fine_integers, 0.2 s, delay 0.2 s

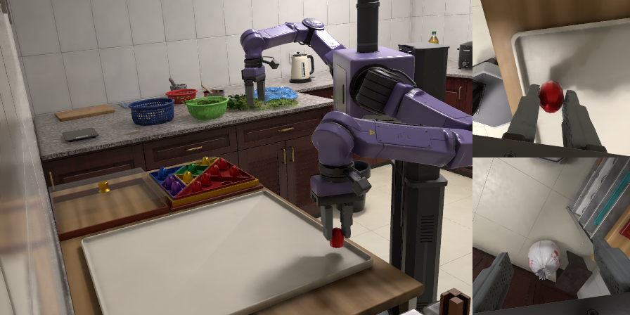R 400 -245 200, 0 0 -100, 36 93 0, 94. L 225 536 59, 0 1 -100, 98 21 1, 29. Base. Camera 348 1365 502, 8 -95 -31, -99 -6 -8
39986,-24485,20029,5812,30862,22,9400,22491,53566,5858,-19743,-24415,-140,2888,0,0,0

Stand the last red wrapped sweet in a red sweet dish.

40016,-24516,20009,5812,30869,30,9400,28862,44062,7939,-19773,-24414,-80,2487,-6,-1,3
